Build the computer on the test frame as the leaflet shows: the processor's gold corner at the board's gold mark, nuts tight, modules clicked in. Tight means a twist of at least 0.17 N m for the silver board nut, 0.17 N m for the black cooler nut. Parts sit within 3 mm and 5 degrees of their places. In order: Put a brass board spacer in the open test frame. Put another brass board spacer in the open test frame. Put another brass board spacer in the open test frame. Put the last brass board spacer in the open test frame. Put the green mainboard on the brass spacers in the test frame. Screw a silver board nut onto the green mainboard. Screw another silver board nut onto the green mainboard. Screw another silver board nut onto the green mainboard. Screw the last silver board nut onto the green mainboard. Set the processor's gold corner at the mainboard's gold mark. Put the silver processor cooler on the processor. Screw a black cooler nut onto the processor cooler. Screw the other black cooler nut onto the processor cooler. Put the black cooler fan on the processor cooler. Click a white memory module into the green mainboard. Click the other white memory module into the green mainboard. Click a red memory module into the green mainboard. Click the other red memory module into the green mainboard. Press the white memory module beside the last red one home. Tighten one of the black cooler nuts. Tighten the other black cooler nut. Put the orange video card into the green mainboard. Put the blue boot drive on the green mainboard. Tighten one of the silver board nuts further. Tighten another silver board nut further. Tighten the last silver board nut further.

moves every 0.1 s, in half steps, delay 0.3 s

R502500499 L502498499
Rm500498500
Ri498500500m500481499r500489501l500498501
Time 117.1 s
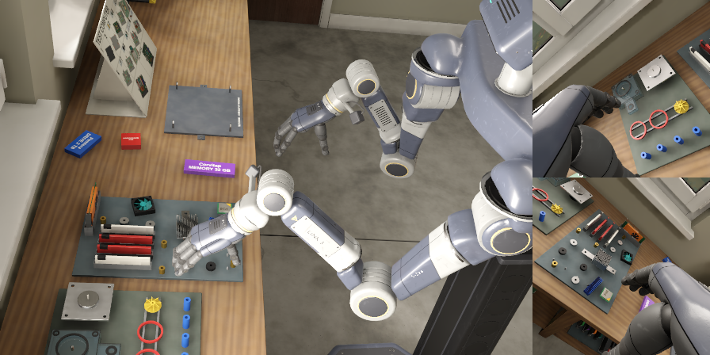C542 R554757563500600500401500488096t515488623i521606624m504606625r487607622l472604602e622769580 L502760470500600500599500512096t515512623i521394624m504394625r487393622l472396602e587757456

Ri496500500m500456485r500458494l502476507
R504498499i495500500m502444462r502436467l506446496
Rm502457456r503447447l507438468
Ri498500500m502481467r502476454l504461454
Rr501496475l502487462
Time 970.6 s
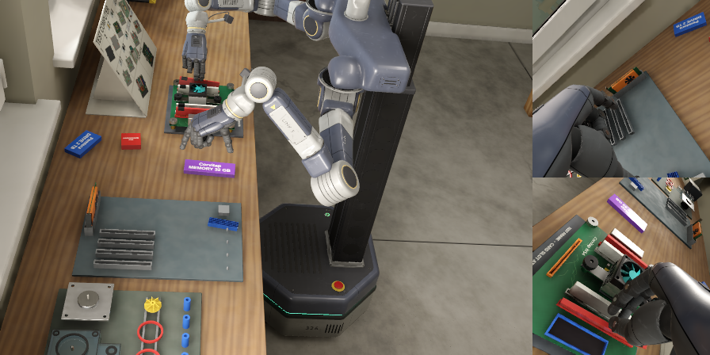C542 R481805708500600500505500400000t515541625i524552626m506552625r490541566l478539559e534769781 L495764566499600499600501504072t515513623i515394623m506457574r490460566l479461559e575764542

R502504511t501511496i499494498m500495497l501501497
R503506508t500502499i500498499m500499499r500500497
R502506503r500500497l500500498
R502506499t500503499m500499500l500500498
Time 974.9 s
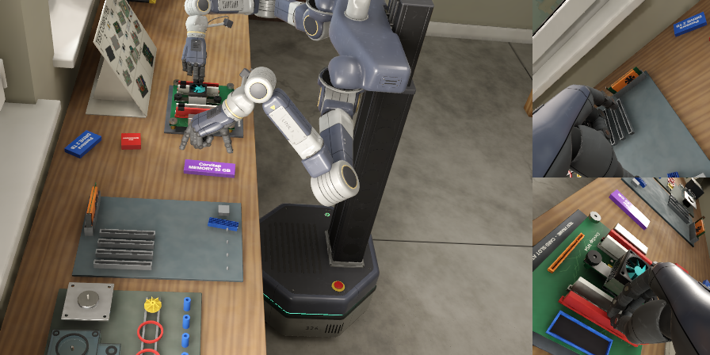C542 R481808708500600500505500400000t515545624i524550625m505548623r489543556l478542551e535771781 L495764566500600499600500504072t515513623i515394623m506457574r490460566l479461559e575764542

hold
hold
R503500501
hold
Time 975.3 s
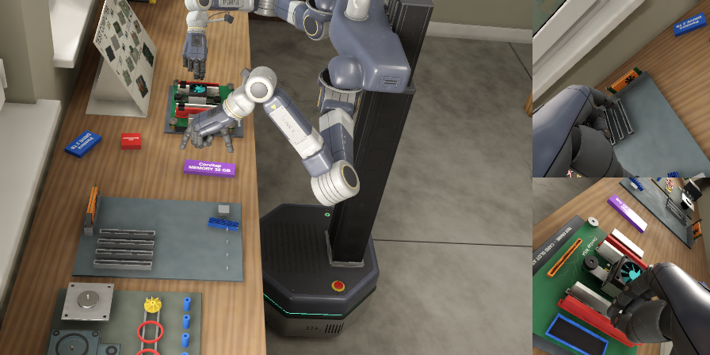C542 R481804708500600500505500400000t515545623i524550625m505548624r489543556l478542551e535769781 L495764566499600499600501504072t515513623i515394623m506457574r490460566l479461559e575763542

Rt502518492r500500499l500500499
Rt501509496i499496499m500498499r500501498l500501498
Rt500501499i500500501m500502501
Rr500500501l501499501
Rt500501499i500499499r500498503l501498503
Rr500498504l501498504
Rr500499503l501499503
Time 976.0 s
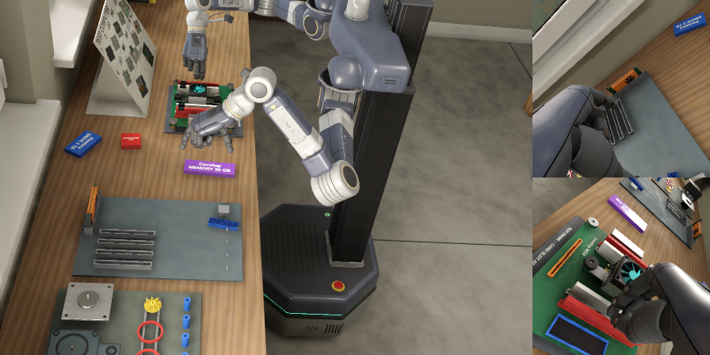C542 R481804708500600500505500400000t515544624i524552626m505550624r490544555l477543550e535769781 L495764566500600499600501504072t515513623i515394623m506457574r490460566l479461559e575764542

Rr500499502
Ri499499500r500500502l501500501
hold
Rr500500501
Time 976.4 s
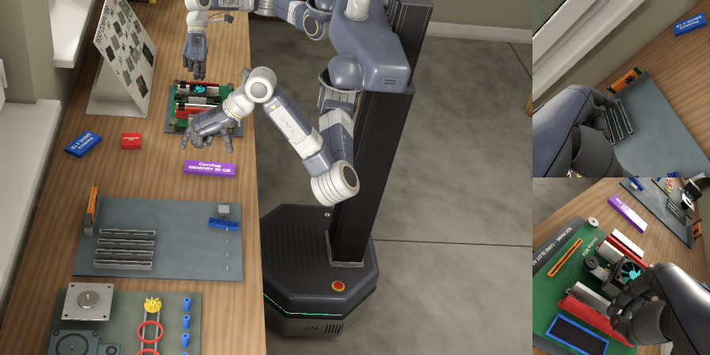C542 R481804708500600500505500400000t515543623i525551625m505550624r490542559l478540554e535769781 L495764566499600499600501504072t515513623i515394623m506457574r490460566l479461559e575764542

hold
hold
Ri499498499
hold
hold
hold
hold
hold
Rm501500500
Rt500503499
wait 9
R514484493
R529474486
R544484480e511492509
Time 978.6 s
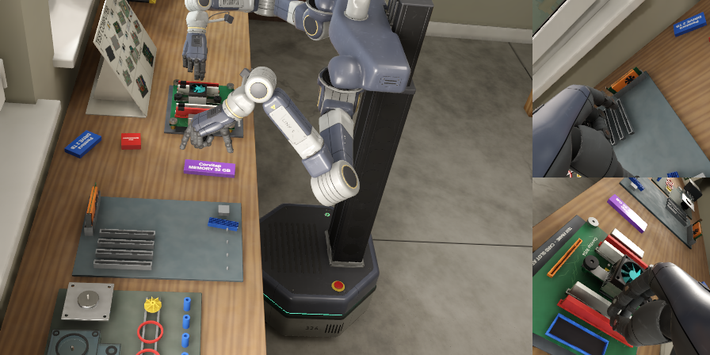C542 R481805708500600500505500400000t515543623i524552625m506550624r490542560l479540554e535769781 L495764566499600499600501504072t515513623i515394623m506457574r490460566l479461559e575764542

R553500474m499500500
R537518483
R516530494t500502499
R504522499
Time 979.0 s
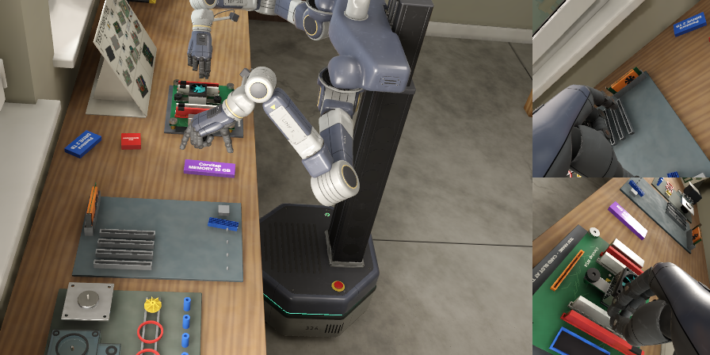C542 R488801704500600500505500400000t515543623i524552625m506550624r490542560l479540554e537768783 L495764566500600499600501504072t515513623i515394623m506457574r490460566l479461559e575764542

R500510500
hold
hold
hold
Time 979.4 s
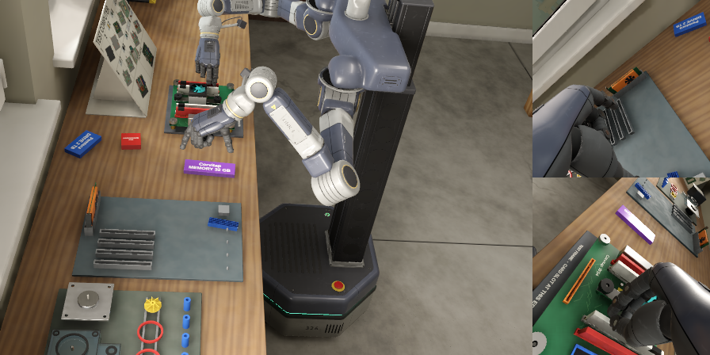C542 R492805703500600499505499400000t515542623i524551625m505548623r490542560l479540554e539771783 L495764567499600499600501504072t515513623i515394623m506457574r490460566l479461559e575764542

hold
Rm500503502
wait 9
Rt500502499
hold
hold
Rm500504502
hold
hold
R497510499
R496518498503502501500
R494520499
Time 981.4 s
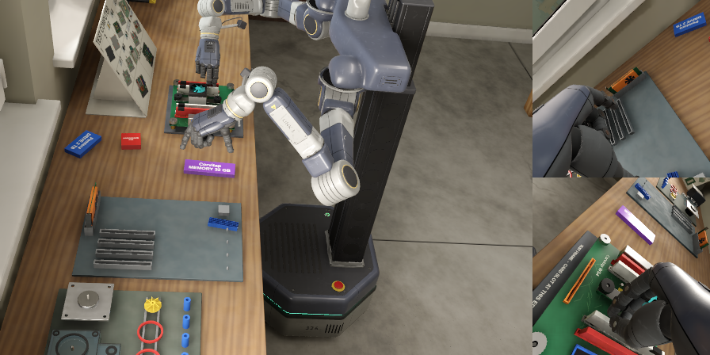C542 R492806703500600499505499400000t515542623i524551625m505548624r490542560l479540554e539772783 L495764566499600499600501504072t515513623i515394623m506457574r490460566l479461559e575764542

R493518500m499505502
hold
R494506502t501506498i499497499m500501501l500500501
Rt502514495i498493498m500498499
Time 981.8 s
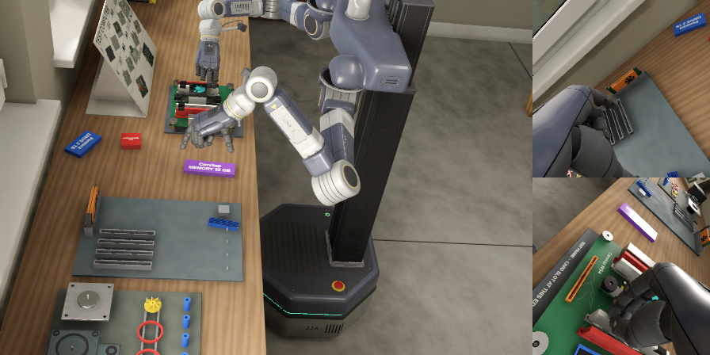C542 R492808702500600500505500400000t515542623i524551625m505548624r490542560l479540554e539773783 L495764566499600499600501504072t515513623i515394623m506457574r490460566l479461559e575764542

R493506504t502520492i497490496m500494497r500500498l500500499
R493506507t502520492l500501498
R494506509r500501497
Rr500501497l500501498
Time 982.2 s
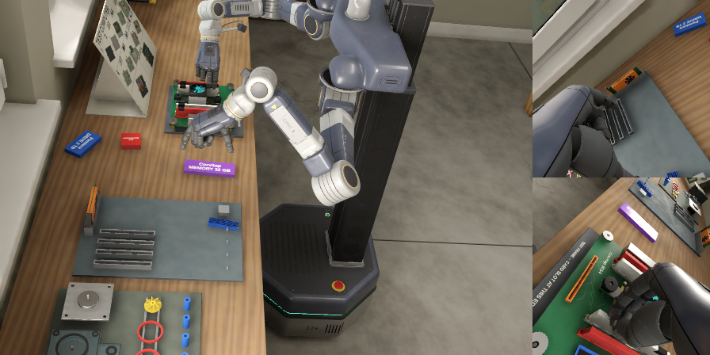C542 R492808702499600500505500400000t516543623i523550625m505548623r490542560l478540555e539773783 L495764566499600499600501504072t515513623i515394623m506457574r490460566l479461559e575764542

Rl500501498
Rt502519492m500493496r500501498
hold
hold
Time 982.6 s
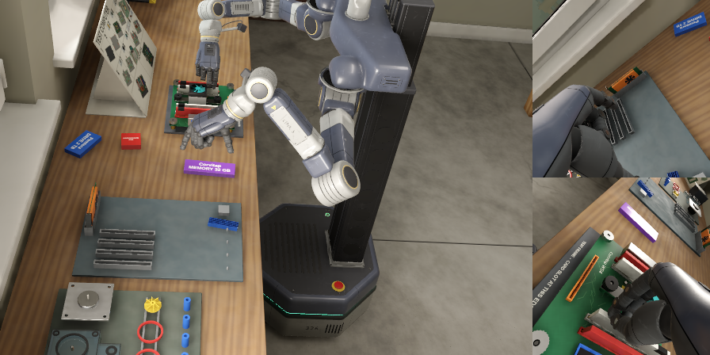C542 R492808703499600500505500400000t515545623i523551625m505549624r490543557l478542552e539773783 L495764566499600499600501504072t515513623i515394623m506457574r490460566l479461559e575764542

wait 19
R496506508
R494506509
R494506509
hold
hold
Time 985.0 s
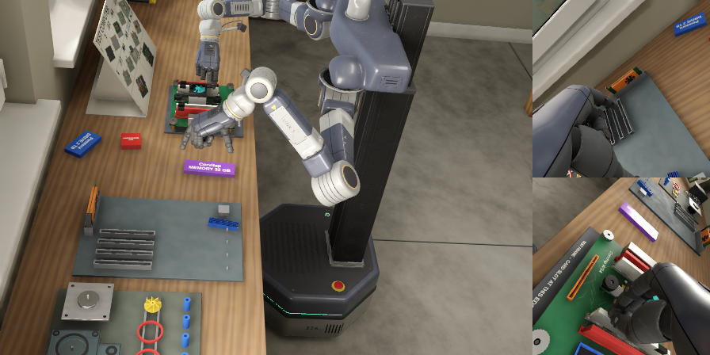C542 R492808703500600500505500400000t516546623i523552626m505549623r490543556l478542551e539773783 L495764566499600499600501504072t515513623i515394623m506457574r490460566l479461559e575764542

hold
hold
hold
hold
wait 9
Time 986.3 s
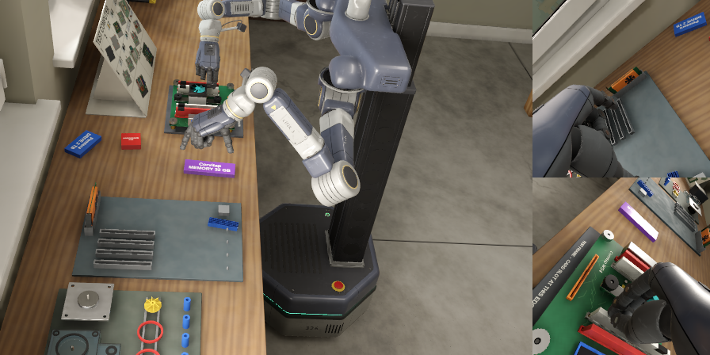C542 R492808703500600500505500400000t516546623i523552626m505549623r490543556l478542551e539773783 L495764566499600499600501504072t515513623i515394623m506457574r490460566l479461559e575764542

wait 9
R495506511
hold
R495506511m500493497
Rt501512495i499492496m500495498e499492503
Rt501506498i499495498m500497500r500499501l501499501
Rt500508497i499494498m500497499r500499502l501499502
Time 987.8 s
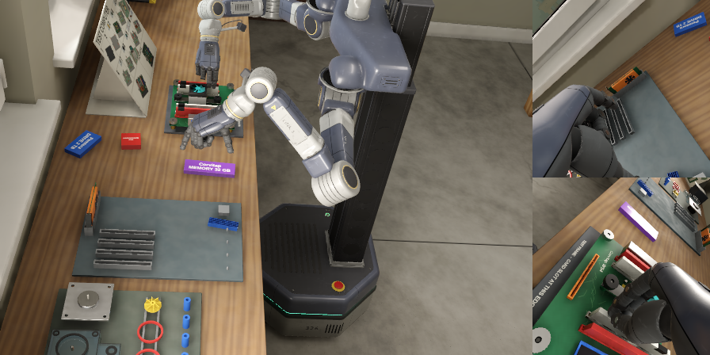C542 R492808703500600500505500400000t515546623i523552626m506549623r490543556l478542551e540773783 L495764566499600500600501504072t515513623i515394623m506457574r490460566l479461559e575764542

Rt500509497r500499502
Rt500511495i498493497m500496498
Rt501512495i498493497
Rt501514495i498492497m499495498
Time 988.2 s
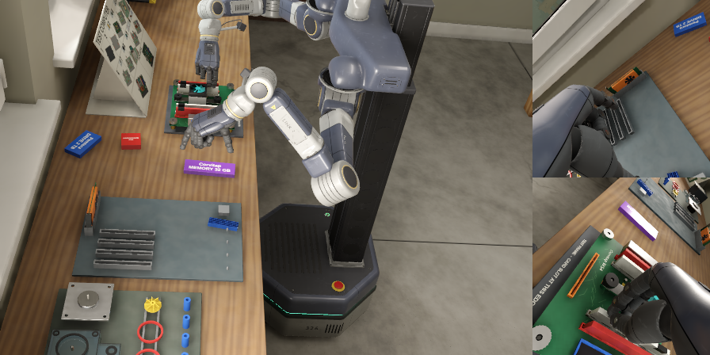C542 R491808704500600500504500400000t516545623i524552626m506549624r490542557l478541552e540772784 L495764566499600499600501504072t515513623i515394623m506457574r490460566l479461559e575764542

Rt501514494
Rt500510497i498494498m499497499r500501498l500501498
Rt499501499i499498499m500501500
Rt499500499i499499499m500502500r500500499l500500499
Rt500506497i499496498m500499499r500499502l501499502
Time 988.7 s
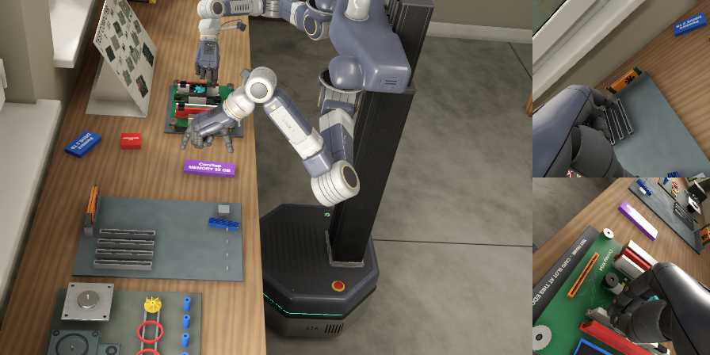C542 R492808704500600500504500400000t516546623i524551626m506548624r490542558l478541553e540772784 L495764566499600499600501504072t515513623i515394623m506457574r490460566l479461559e575764542

Rt501515494i498492497m499495498
Rt501520492i497489496m499492497r500500501l500500501
Rr499501499l500501499
Rt501516493m500494497r499501498l500501498
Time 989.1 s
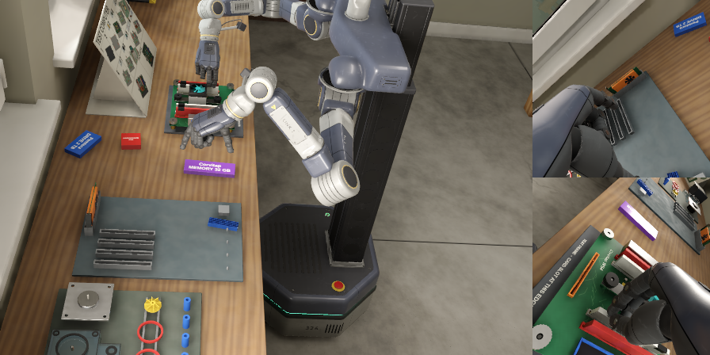C542 R492808704500600500504500400000t516544623i524552625m506549624r490542558l478541553e540772784 L495764566499600499600501504072t515513623i515394623m506457574r490460566l479461559e575764542

Rt501510496i498493497m501498498
Rt501510496r501500500l501500500
Rt501511495m500497498r500500501
Rt501514494i497491496m499495497
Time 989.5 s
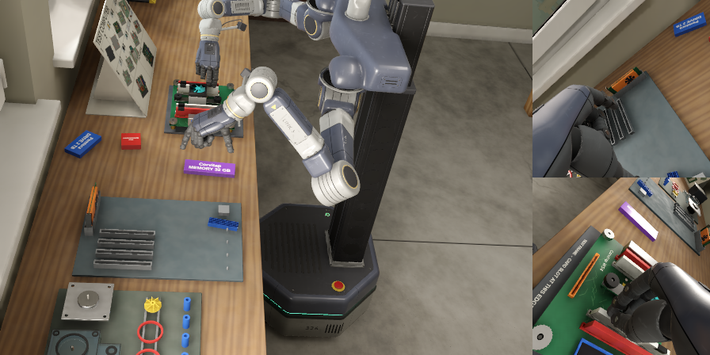C542 R492808704500600500505500400000t516547623i524552626m505547624r490543557l478542552e540772784 L495764566499600499600501504072t515513623i515394623m506457574r490460566l479461559e575764542

Rt501515493
Rt501513495i497492497m500496498r500500499
Rt500507497i498495498m500499499r500499500
Rt500504499i499496499m500501500r500499501l500499501
R496506501m500499500r500499502l500499502
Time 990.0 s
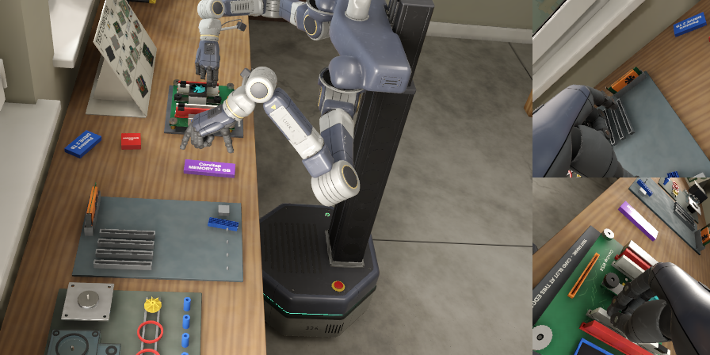C542 R492808704500600500504500400000t516546623i524552625m506547623r490543558l479542552e540772784 L495764566499600499600501504072t515513623i515394623m506457574r490460566l479461559e575764542

R496506498t500507498i498495499
Rt500508497i498495498m500499499
R496506498t500508497m500499499
Rt500507497r500500501
Rt500511496i498493497m500498499
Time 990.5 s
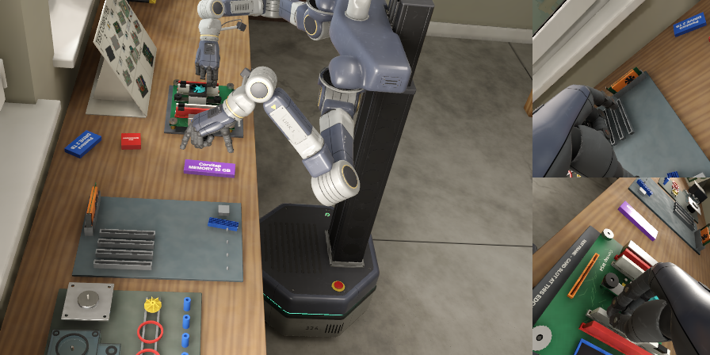C542 R492808704500600500504500400000t516545624i524551626m506547624r490541559l478541554e540772783 L495764566499600499600501504072t515513623i515394623m506457574r490460566l479461559e575764542

Rt500513495i498492497r500500499
Rt501514494m500497498l501500499
Rt500513495r500501498
hold
R497504499
R497500499t500513495
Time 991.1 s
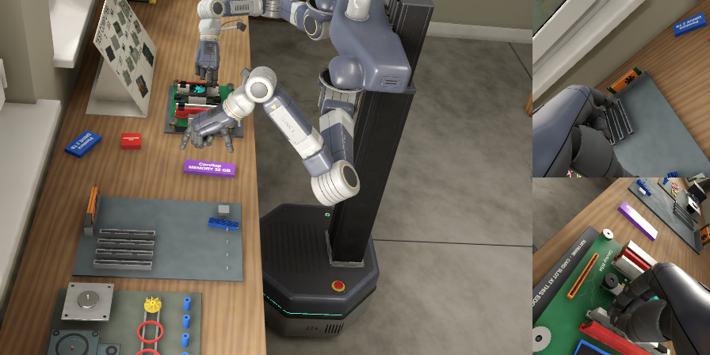C542 R491808704500600500504500400000t516546624i524552626m506546623r490541559l479541554e540772783 L495764566499600499600501504072t515513623i515394623m506457574r490460566l479461559e575764542

R497492499
R497484499
R500480500t500512495
Rm499497498
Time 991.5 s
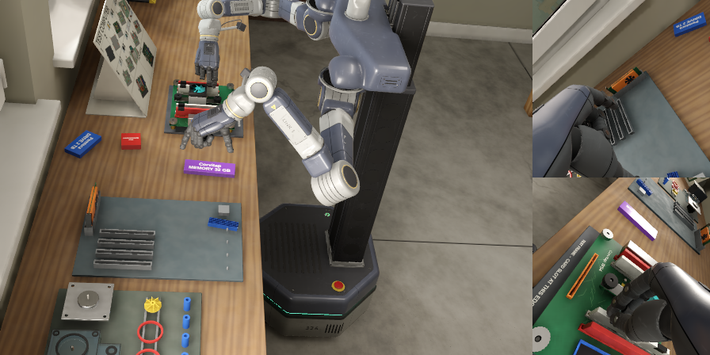C542 R491808704500600500504500400000t517546624i525552626m506547623r490542558l479541553e539772783 L495764566499600499600501504072t515513623i515394623m506457574r490460566l479461559e575764542

hold
R501498502t500513494i497491496m499496498
Rt501514494i497490496m500495498l500501499
Rt501513494r500501498l500501498
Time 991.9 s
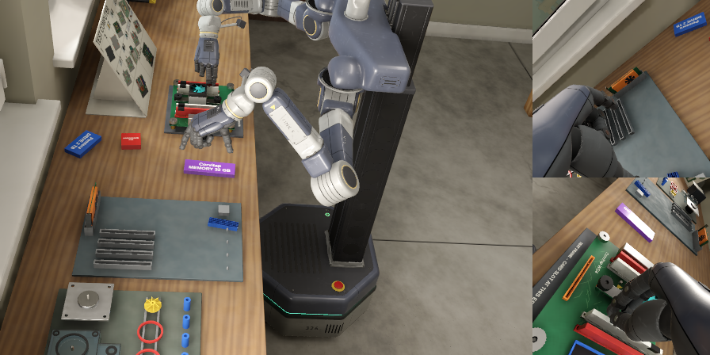C542 R491805703500600500504500400000t516547623i525552626m506547623r490542558l479541553e539770783 L495764566499600499600501504072t515513623i515394623m506457574r490460566l479461559e575764542

Rt499505498i498495498m500499500
Rt498498500i499498499m500503501
Rm499503501r500499502l500499502
Rr500498503l500499503
Rt499501499
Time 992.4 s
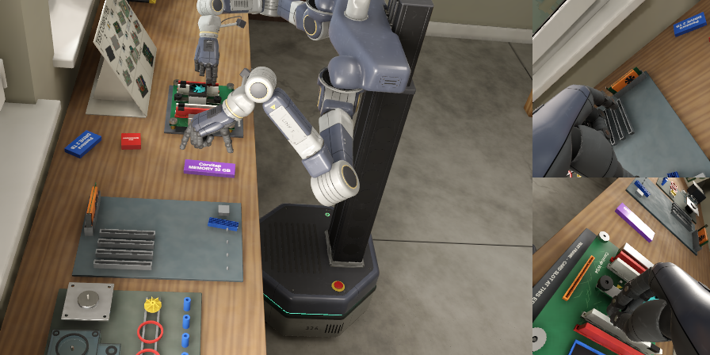C542 R491805704500600500504500400000t516546623i524553626m506548624r490543557l478542551e539770783 L495764566499600499600501504072t515513623i515394623m506457574r490460566l479461559e575764542

Rt499501499r500499502
Rl501500501
hold
hold
Rt499500499
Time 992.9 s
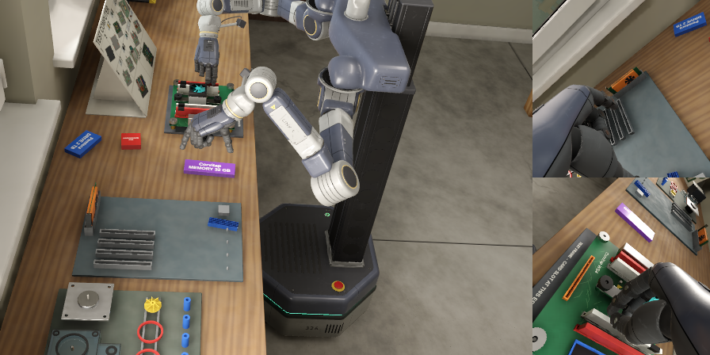C542 R491805704500600500504500400000t516545623i525553626m505549624r490541560l479540555e539770783 L495764566499600499600501504072t515513623i515394623m506457574r490460566l479461559e575764542

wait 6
R503486501
R503472501
R501466502
R500468500
R502478499
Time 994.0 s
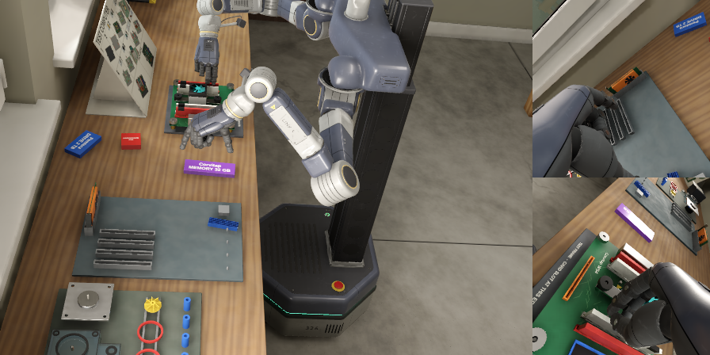C542 R491803704500600500504500400000t516545622i524552626m505548624r490541560l479540555e538769783 L495764566500600499600501504072t515513623i515394623m506457574r490460566l479461559e575764542

R503492501
Rm499502502
hold
hold
